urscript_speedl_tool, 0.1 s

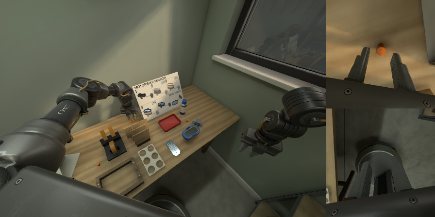R 372 485 206, 1 100 0, 83 0 -56, 31. L -252 681 564, 0 100 0, 100 0 2, 35. Base. Camera 726, 0 71 70, 100 0 0

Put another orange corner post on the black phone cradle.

speedl(in_tool([0.000, 0.000, 0.000, 0.00, 0.00, 0.00]), a=5) # right
rq_move(184) # right
speedl(in_tool([0.009, -0.002, 0.064, 0.00, 0.00, 0.00]), a=5) # left
rq_move(173) # left
set_base([0.000, 0.000, 0.00])
